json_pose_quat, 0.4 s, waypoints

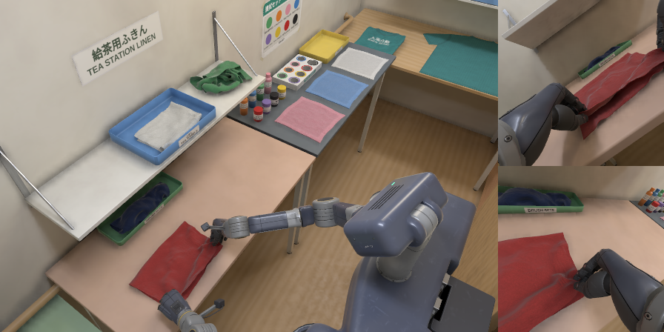R 617 -114 32, 17 29 -94, 71 -70 -9, 0, tips 14 38 125, 22 51 126, 4 52 126, -13 47 122, -28 49 109. L 586 148 28, 46 -18 -87, -86 14 -48, 0, tips 15 -40 125, 22 -52 126, 2 -48 126, -12 -47 121, -28 -49 109. Base. Camera 58 483 1279, 39 -58 -72, -83 -56 0
{"right": {"position": [0.617, -0.114, 0.032], "rotation": [0.106, -0.911, -0.376, -0.135], "gripper": 0.000, "thumb": [0.014, 0.038, 0.125], "index": [0.022, 0.051, 0.126], "middle": [0.004, 0.052, 0.126], "ring": [-0.013, 0.047, 0.122], "little": [-0.028, 0.049, 0.109]}, "left": {"position": [0.586, 0.148, 0.028], "rotation": [0.125, -0.618, 0.743, -0.222], "gripper": 0.000, "thumb": [0.015, -0.040, 0.125], "index": [0.022, -0.052, 0.126], "middle": [0.002, -0.048, 0.126], "ring": [-0.012, -0.047, 0.121], "little": [-0.028, -0.049, 0.109]}, "base": [0.000, 0.000, 0.000]}

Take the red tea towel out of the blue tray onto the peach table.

{"right": {"position": [0.616, -0.114, 0.033], "rotation": [0.103, -0.912, -0.376, -0.130], "thumb": [0.018, 0.062, 0.114], "index": [0.020, 0.040, 0.120], "middle": [0.004, 0.048, 0.123], "ring": [-0.013, 0.052, 0.122], "little": [-0.029, 0.052, 0.110]}, "left": {"position": [0.585, 0.147, 0.027], "rotation": [0.124, -0.618, 0.744, -0.221], "thumb": [0.018, -0.064, 0.114], "index": [0.020, -0.039, 0.120], "middle": [0.004, -0.044, 0.123], "ring": [-0.013, -0.051, 0.122], "little": [-0.028, -0.052, 0.110]}}
